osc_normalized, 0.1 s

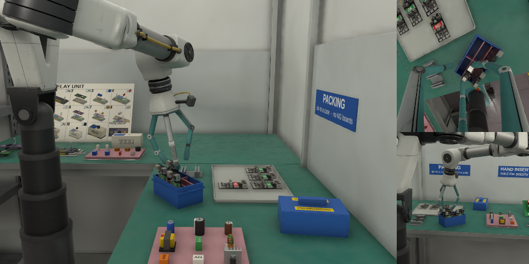R 449 -129 895, 17 13 -98, -79 -57 -21, 52, tips 0 -31 199, 29 15 199, -29 16 199. Camera 522 -1037 1162, -1 98 -20, 100 1 0

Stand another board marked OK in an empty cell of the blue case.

[-0.009, -0.005, -0.013, -0.010, 0.015, -0.001, 0.45, 0.000, 0.000, 0.000, 0.000, 0.000, 0.000, 0.000, 0.000, 0.000]
